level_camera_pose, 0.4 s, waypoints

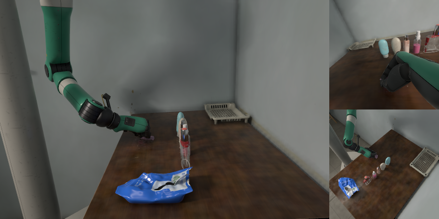R -114 366 917, 13 73 67, 98 0 -19, 0, tips 22 48 152, 25 66 154, 9 55 83. Camera 385, -1 27 96, 100 5 0
R471592479513573567598500481000t500500500i500500500m500500500

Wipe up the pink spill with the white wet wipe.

R472592482514574566598500480000t500502499i500497499m500500498
